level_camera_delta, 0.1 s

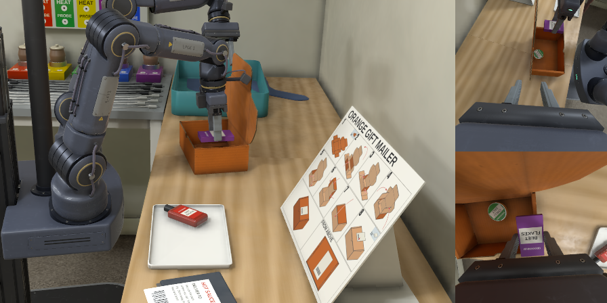R -14 563 1553, 7 100 1, 24 0 -97, 51. L 3 440 1861, 13 83 -54, -97 -1 -25, 40. Base. Camera 677, 1 37 93, 100 -3 0

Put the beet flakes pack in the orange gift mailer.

R504505535500499500497 L500500500 B500500500
